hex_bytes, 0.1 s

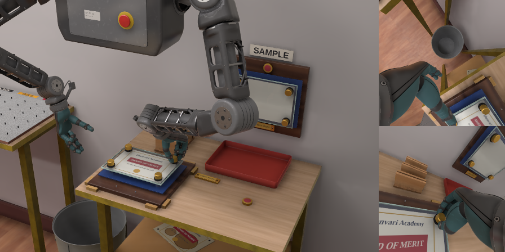R -41 953 1537, 0 100 1, 77 0 64, 13, tips 9 33 123, 24 60 124, 7 62 125, -10 41 57. L -361 931 1619, 78 50 -37, 45 -87 -21, 96, tips 15 12 123, 24 -106 124, 6 -106 125, -10 -41 66. Base. Camera 1025, 1 47 88, 100 -1 0

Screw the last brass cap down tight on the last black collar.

7FF7F47FF8107FD8C9FE88008008007F980E7F9800800800800800800800800800800800800000800800800800800800800800800800800800800800800
